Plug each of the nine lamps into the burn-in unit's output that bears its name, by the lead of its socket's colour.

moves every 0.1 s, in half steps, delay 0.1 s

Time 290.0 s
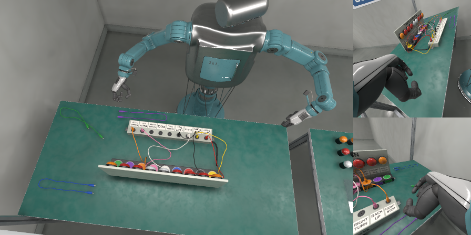C565 R440772401531580449415500448010t517529606i517565608m507544574e475760501 L668772373482597518571500570010t518471606i518436607m507456575e707734449

R500500500
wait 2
B500497502
B498490506
B497479511
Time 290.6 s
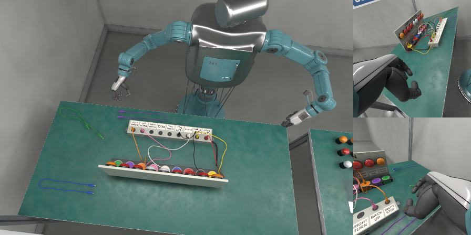C565 R440772401531580449415500448010t518529606i517565608m507544574e474760500 L668772373481597518571500571010t518471606i518436607m507456575e705734450

B496467517
B495457523
B493449528
B493443532
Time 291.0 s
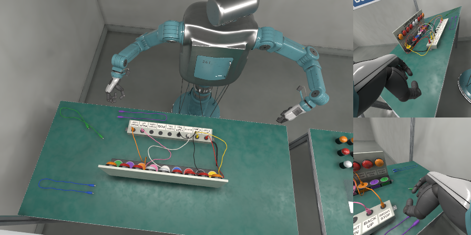C565 R429772396534580451418500443010t518529606i517565608m507544574e455760497 L659772382480597517567500575010t518471606i518436607m507456575e689734462

B493439534
B493436535
B492435535
B492436535
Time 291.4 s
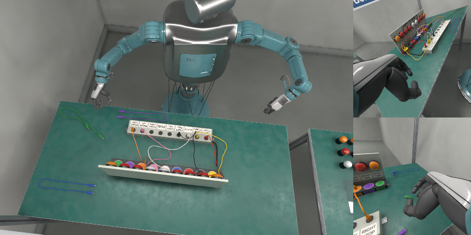C565 R411772386539580454424500435010t518529606i517565608m507544574e425760489 L641772396479597515558500581010t518471606i518436607m507456575e662734480

B493440533
B494445530
B494452527
B495460522
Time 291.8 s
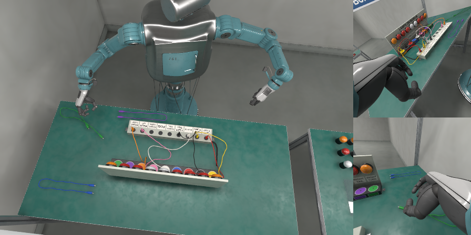C565 R395772375544580459431500428010t518529606i517565608m507544574e400760479 L622772408477597513550500586010t518471606i518436607m507456575e637734492

B496470516
B498481510
B499493505
hold
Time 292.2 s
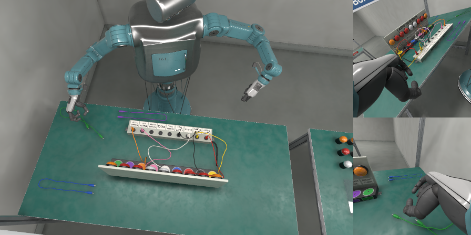C565 R388772369546580461435500424010t518529606i517565608m507544574e391760475 L614772412477597512546500589010t518471606i518436607m507456575e627734496

R504498501
hold
hold
hold
